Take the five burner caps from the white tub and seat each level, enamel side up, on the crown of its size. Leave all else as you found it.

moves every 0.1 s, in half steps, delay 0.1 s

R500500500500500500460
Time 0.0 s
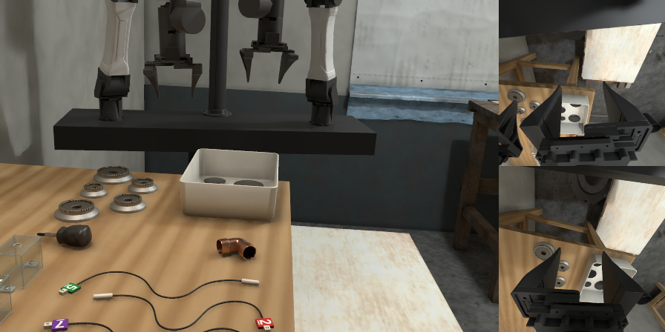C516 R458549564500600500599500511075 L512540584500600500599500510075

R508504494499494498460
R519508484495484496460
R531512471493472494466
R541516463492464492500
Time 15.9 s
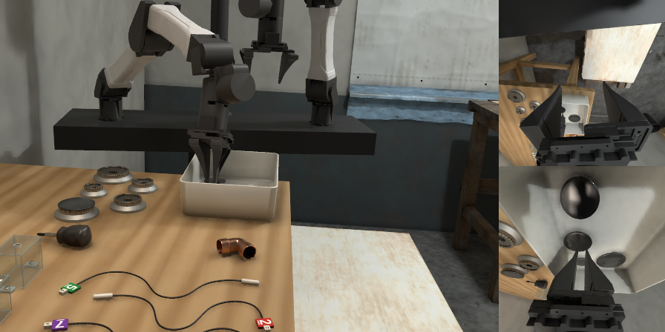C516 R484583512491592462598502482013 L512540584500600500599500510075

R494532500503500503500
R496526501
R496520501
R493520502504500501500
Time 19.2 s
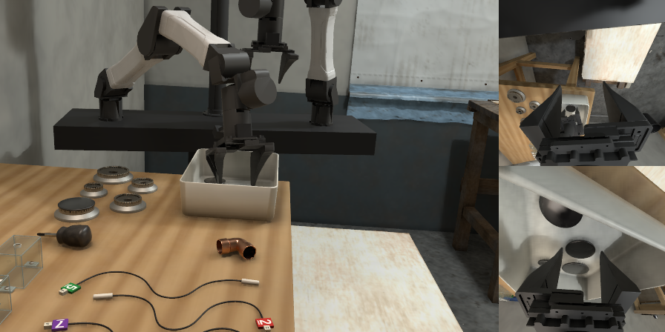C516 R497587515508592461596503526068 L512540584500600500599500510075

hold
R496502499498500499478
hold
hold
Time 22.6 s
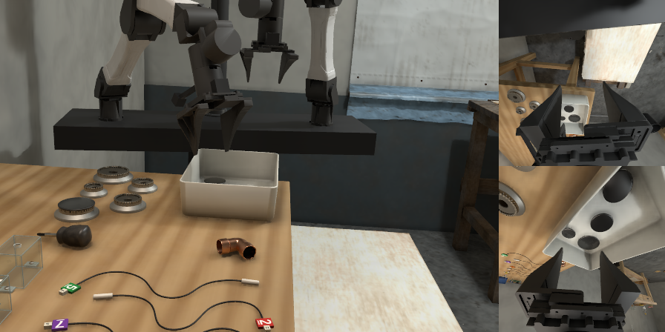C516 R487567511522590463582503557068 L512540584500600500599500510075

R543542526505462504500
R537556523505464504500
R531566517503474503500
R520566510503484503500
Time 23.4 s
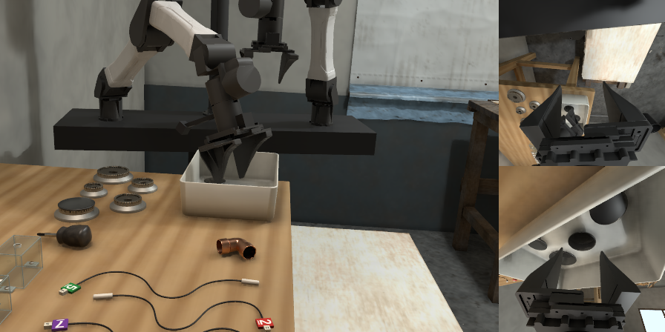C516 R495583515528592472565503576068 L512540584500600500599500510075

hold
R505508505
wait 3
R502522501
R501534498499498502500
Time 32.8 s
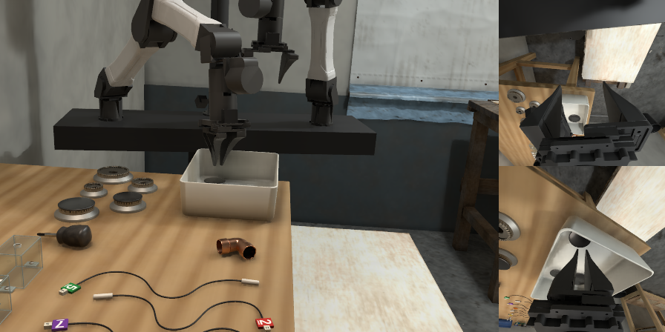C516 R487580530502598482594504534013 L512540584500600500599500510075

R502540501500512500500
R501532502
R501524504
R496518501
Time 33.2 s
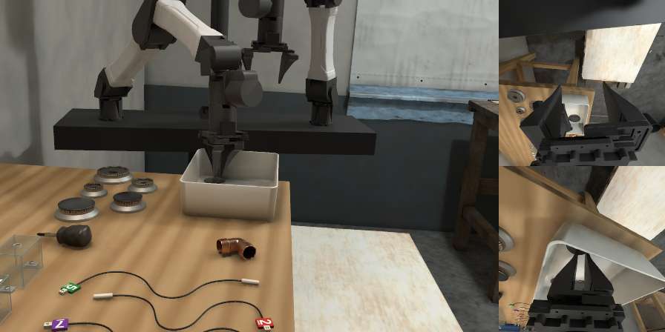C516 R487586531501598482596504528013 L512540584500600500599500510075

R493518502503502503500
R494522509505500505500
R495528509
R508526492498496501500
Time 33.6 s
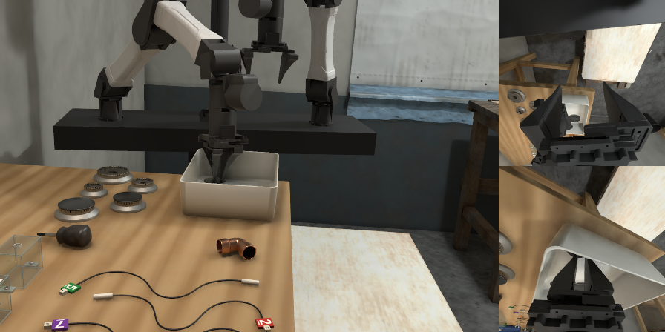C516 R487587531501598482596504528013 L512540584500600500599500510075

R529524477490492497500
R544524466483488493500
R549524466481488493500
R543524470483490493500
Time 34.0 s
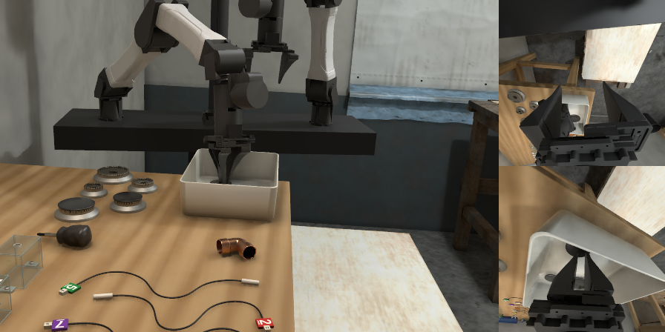C516 R493587526505596474594504533013 L512540584500600500599500510075

R535526476489492495500
R522526487494494498500
hold
hold
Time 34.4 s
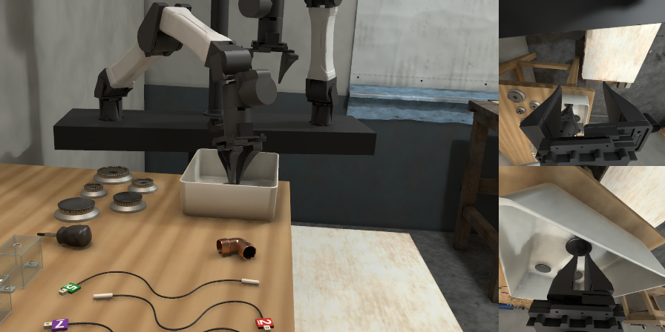C516 R497587523508595468593505537013 L512540584500600500599500510075

R506528500
R506528500
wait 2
R502506499
R500488500500496500540
R493486502502488501540
R487490503504482499540
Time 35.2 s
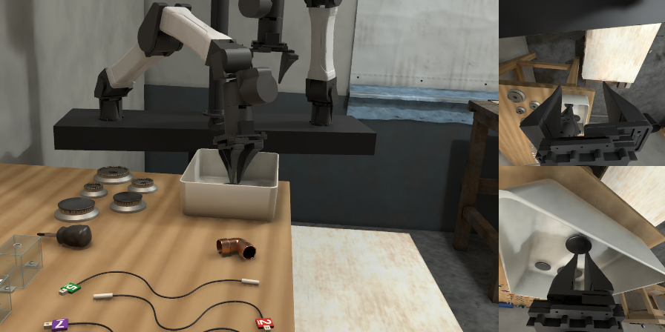C516 R497585522508594468593504537028 L512540584500600500599500510075

R489488501502484499523
hold
R500486492
R500494492499500498500
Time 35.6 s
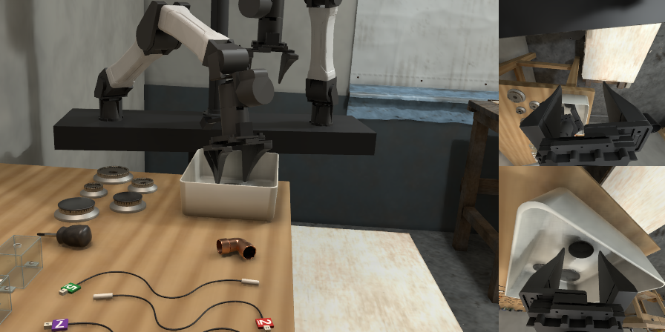C516 R495586523510595472589504545062 L512540584500600500599500510075

R499504496
R499514498501500498500
R498516499
R500510500
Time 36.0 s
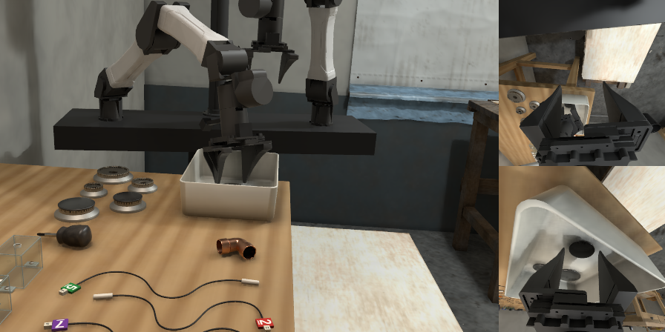C516 R494587523511595472589504545062 L512540584500600500599500510075

hold
R497502497498500499500
R498502499499500498478
hold
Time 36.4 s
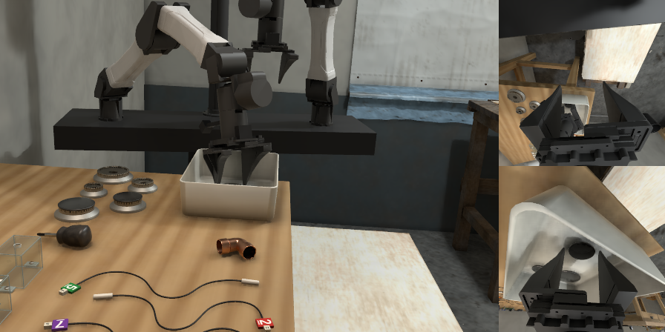C516 R495588523511595471589503545061 L512540584500600500599500510075

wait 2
R500498500
hold
R502498501500500500490
hold
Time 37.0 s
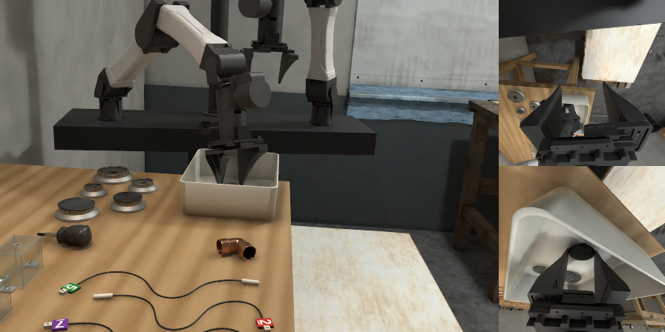C516 R495588523511595471589503545047 L512540584500600500599500510075

hold
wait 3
R502468499499500498500
R499438498497500497500
R487406494493500496500
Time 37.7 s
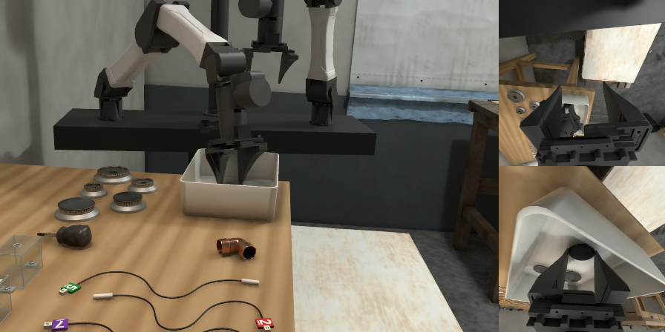C516 R494585523511595471589503545047 L512540584500600500599500510075

R471390492491502495500
R442398486493504496500
R411422484496506499500
R388456486500506500500
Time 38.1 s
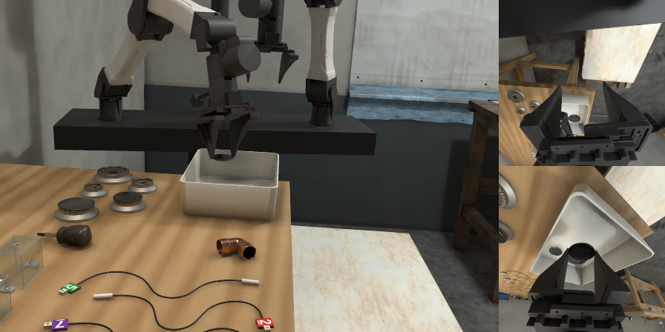C516 R484568521512594467590504543047 L512540584500600500599500510075

R380480492502506501500
R377490494504506501500
R383496495503506503500
R396514493502504501500
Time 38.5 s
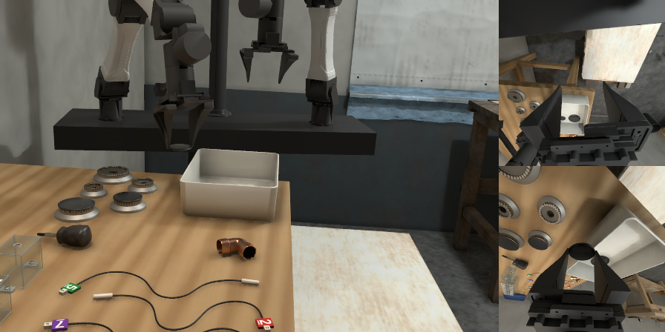C516 R462567520509595469592504539047 L512540584500600500599500510075

R408536494502504501500
R439554494
R466560497501500498500
R485550496
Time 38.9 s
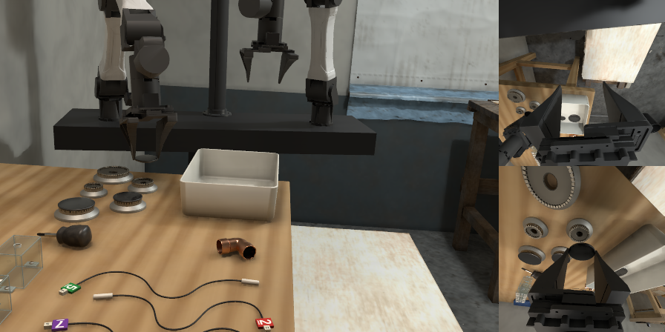C516 R449577520507595471593504537047 L512540584500600500599500510075

R497538497
R501524498500500500500
hold
hold
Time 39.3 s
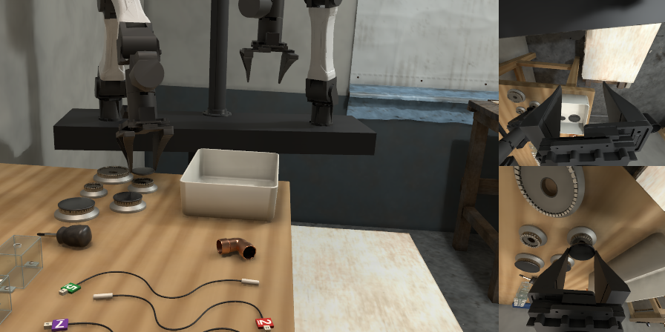C516 R448581519508595471593504537047 L512540584500600500599500510075

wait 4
R499512498
R497518497502500499500
R499522498
R499520498
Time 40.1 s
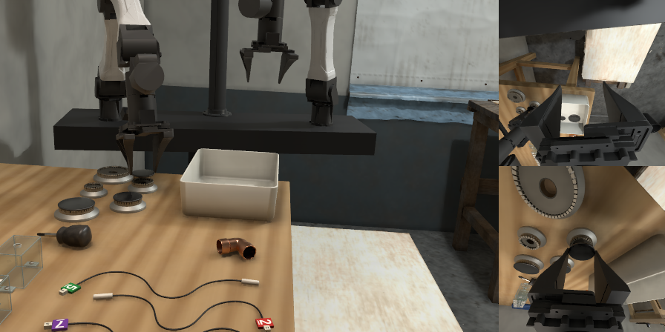C516 R448583519508595471593503537047 L512540584500600500599500510075

R501516496
R499512496
R499512496
R500514500
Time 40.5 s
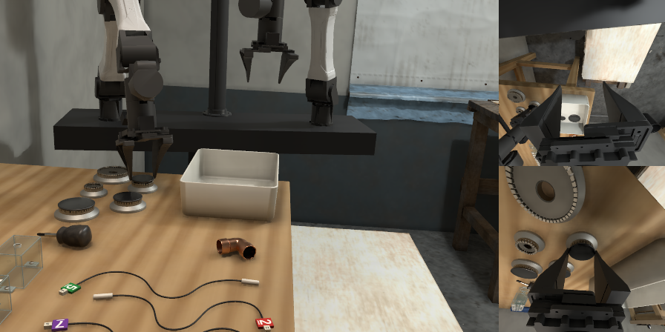C516 R448585519508596472593503537047 L512540584500600500599500510075

R498510501
hold
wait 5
R499512502502500501511
hold
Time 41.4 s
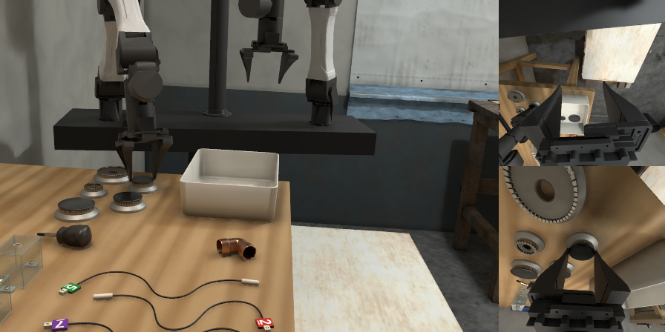C516 R448586519508595471593503537055 L512540584500600500599500510075

R496510501
hold
R501496498499500498500
R502478494
R505452491496500499500
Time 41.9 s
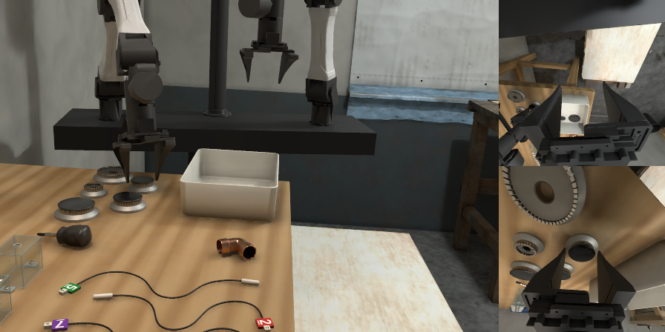C516 R448586519509596472593503537058 L512540584500600500599500510075

R511426489
R531414477490500497517
R563418467483498493500
R593436461477496492500
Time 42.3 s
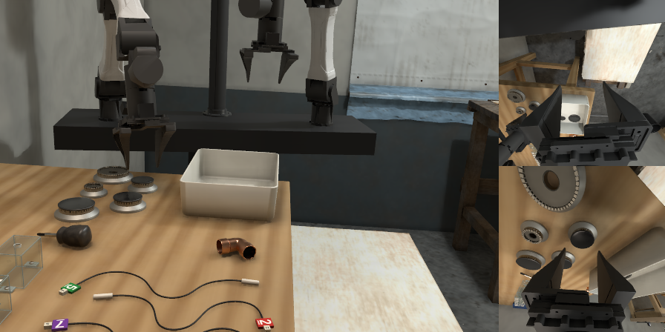C516 R451575516509595469593503537071 L512540584500600500599500510075

R610460455476494489500
R615486450476494489500
R615502450476496487500
R614506452476496487500
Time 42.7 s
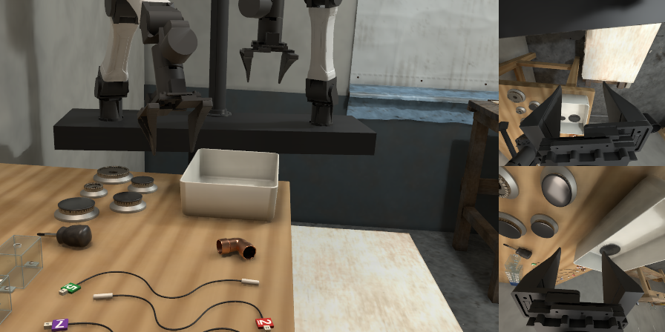C516 R468567508516588456592503539075 L512540584500600500599500510075

R621504452476496487500
R619512451478496490500
R612528454482496491500
R586550465489496495500
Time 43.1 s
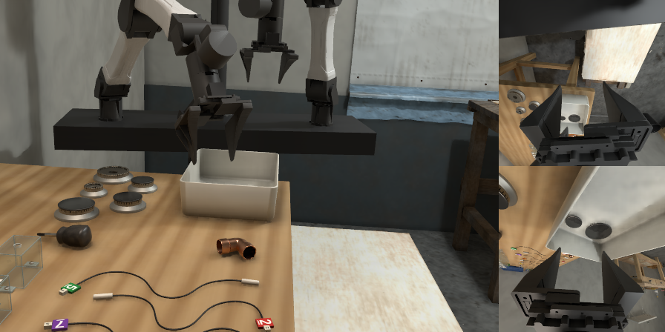C516 R490568499523580444591502541075 L512540584500600500599500510075

R555570480498498499500
R531572492502498501500
R515558498504500501500
R508538500504500501500
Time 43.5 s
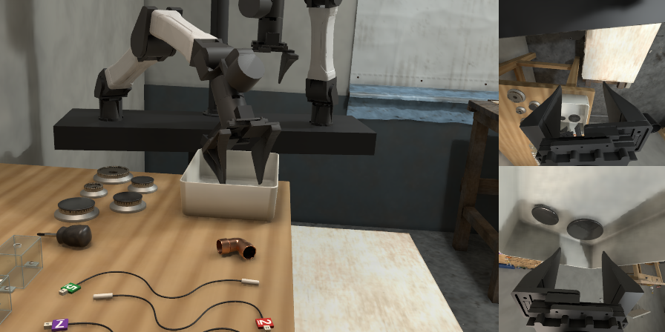C516 R502580494525578442590503543075 L512540584500600500599500510075

hold
hold
hold
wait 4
R505522504502496501500
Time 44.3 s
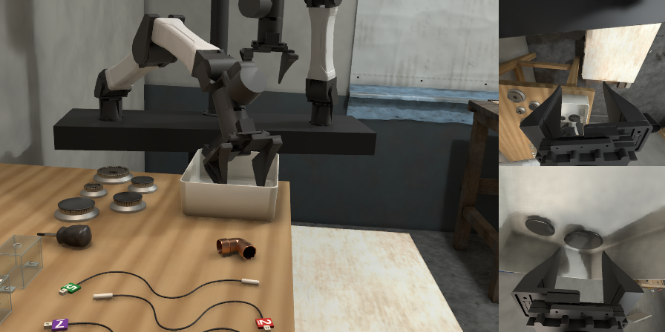C516 R502583494525578443590502543075 L512540584500600500599500510075

R505538504502492501500
R507538506
R507528506
R499522502
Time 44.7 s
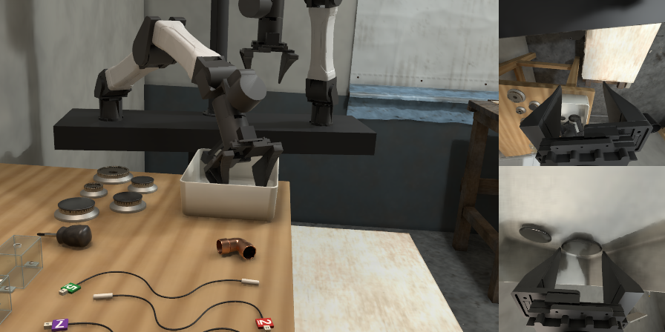C516 R503587494527578444589502546075 L512540584500600500599500510075

R499520504
R499518504
R499518504501498502500
R500518506
hold
R500516506
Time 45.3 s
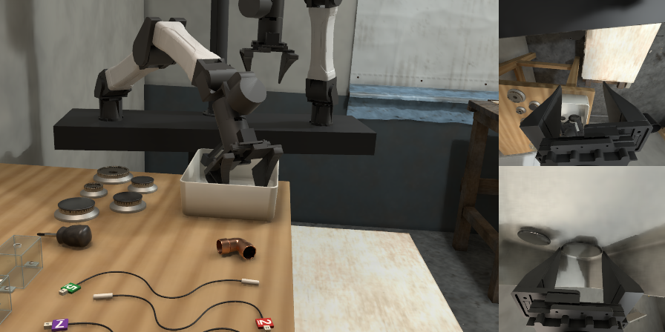C516 R503587494527578444589503546075 L512540584500600500599500510075

hold
hold
R497516503502500501488
R499516504
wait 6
R498484506498498499500
R497450503495500496500
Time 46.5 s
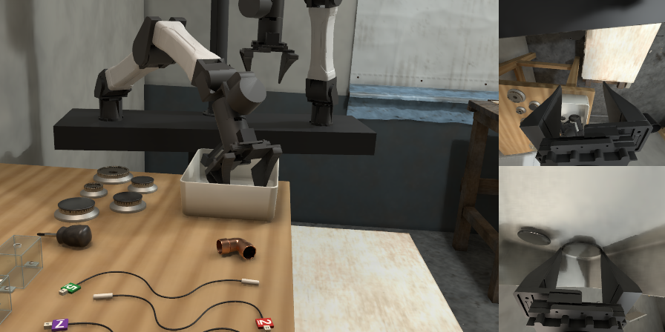C516 R503587494527578443589502546071 L512540584500600500599500510075

R496408499491500495500
R504368495484500489500
R485348496479504486500
R464354511479506486500
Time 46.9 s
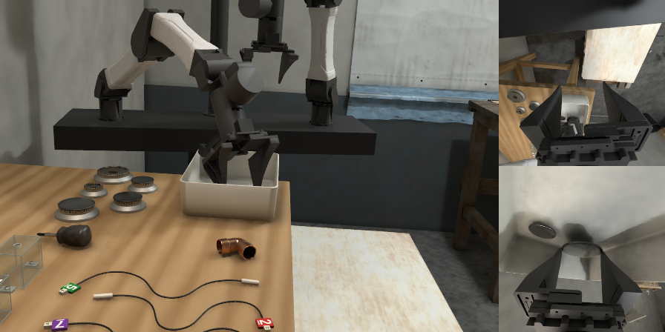C516 R500577496527577442589503545071 L512540584500600500599500510075

R435396526484508489500
R411448538491510494500
R392486547499512498500
R386504552502514501500
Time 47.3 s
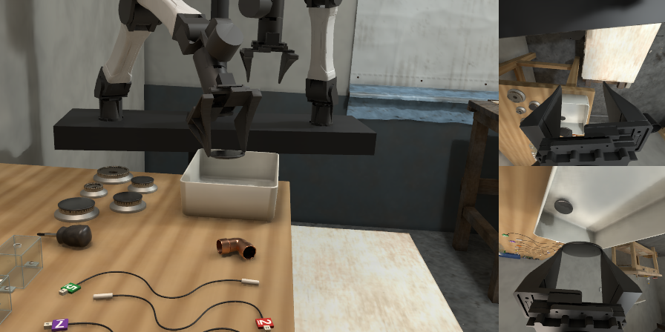C516 R487563502527572436591502541071 L512540584500600500599500510075

R388504553500512500500
R393498552499510498500
R393494550497510497500
R394492546497512497500
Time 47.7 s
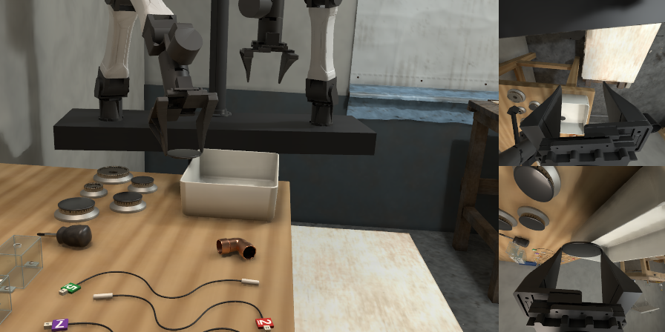C516 R465568514520576438594503534071 L512540584500600500599500510075

R397496545496512499500
R396502546498510499500
R396508548500510500500
R401516546498508499500
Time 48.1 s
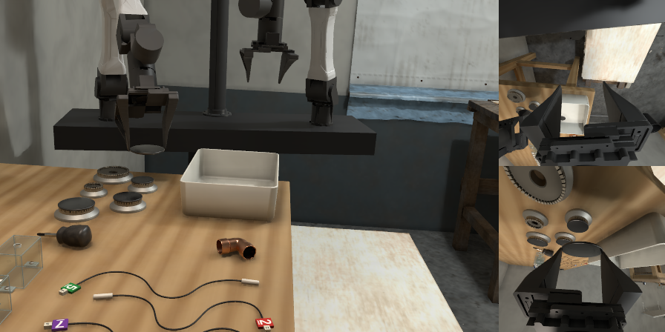C516 R445571525515577438596503527071 L512540584500600500599500510075

R420526534498506499500
R444534522497504497500
R469534508
R488526499494500498500
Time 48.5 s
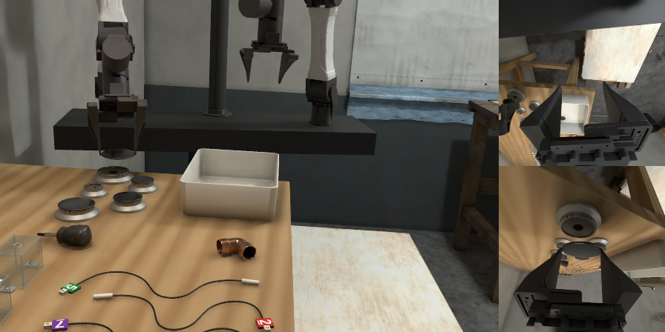C516 R430579533511579440597503523071 L512540584500600500599500510075

R501510490
hold
hold
hold
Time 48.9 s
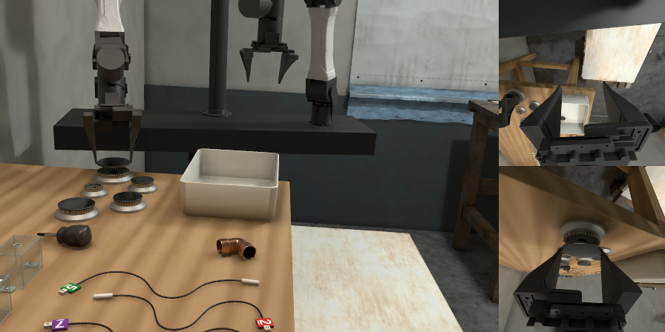C516 R429582534511579440597503523071 L512540584500600500599500510075

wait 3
R499500489496504499500
R497508489496506499500
R499512487
R500510485
R500506484
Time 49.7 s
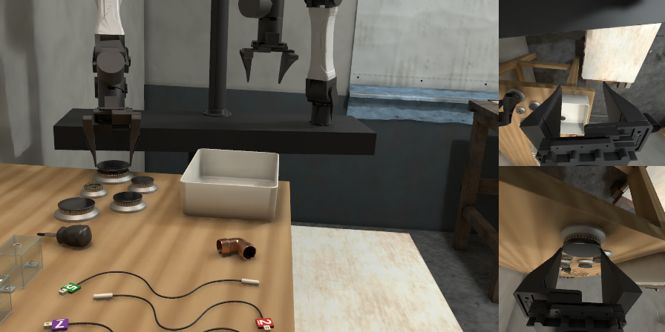C516 R428585534510580441598503521071 L512540584500600500599500510075

R500502485
R500504492
R499506496496502499500
hold
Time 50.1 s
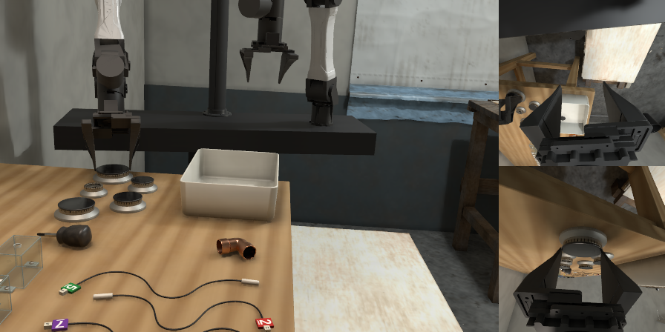C516 R429586533510579439598503521071 L512540584500600500599500510075

hold
hold
R499504498
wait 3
R499504498498502499510
hold
R497504497500502500500
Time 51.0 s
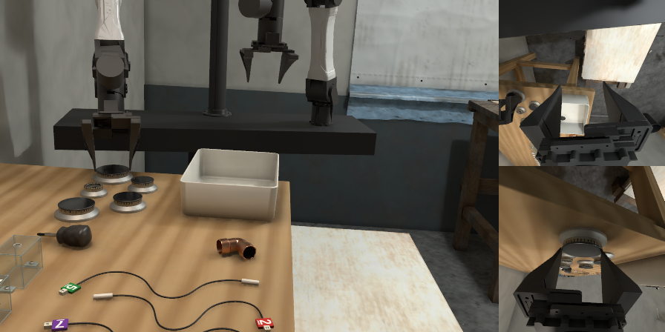C516 R429586533510578438598503520075 L512540584500600500599500510075

hold
R499494498
R499478496498500499500
R509462488496504499500
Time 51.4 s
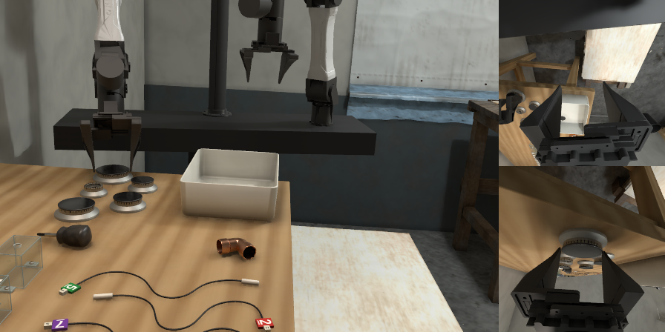C516 R428586533510578439598503520075 L512540584500600500599500510075

R527448478494508500500
R549446464489516501460
R575450452487524501460
R590458444485530500460
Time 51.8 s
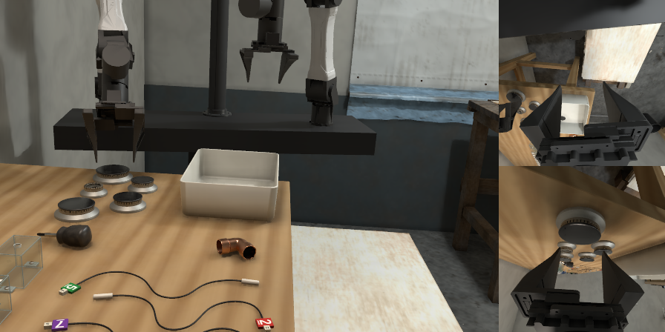C516 R433579529507576436599504515071 L512540584500600500599500510075

R597466439485532500464
R597470439485532502500
R596470437483532502500
R594468436483532502500
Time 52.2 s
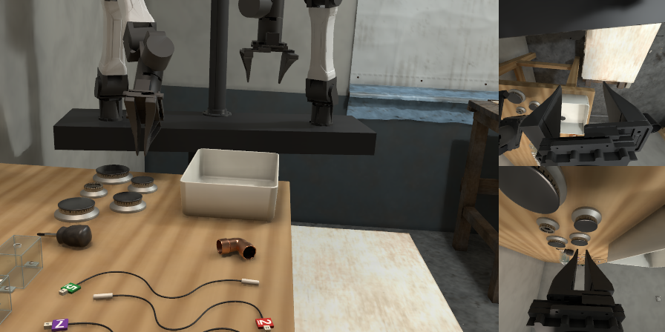C516 R452570516491568428600505492013 L512540584500600500599500510075

R594468434483530502500
R597474433485530500500
R599484434487532501500
R589514441494530498500
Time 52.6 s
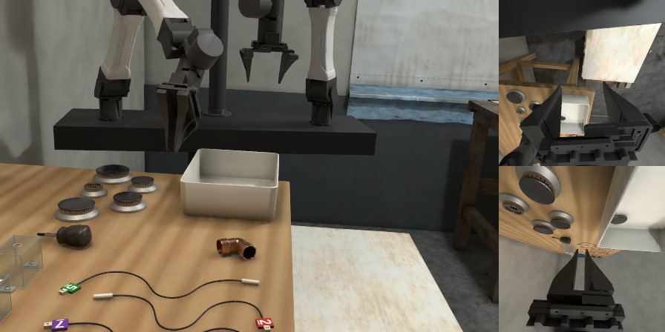C516 R470564503476560424596503472013 L512540584500600500599500510075

R571554453505524497500
R545584473516516496500
R522590489518508495500
R510578503516502494500
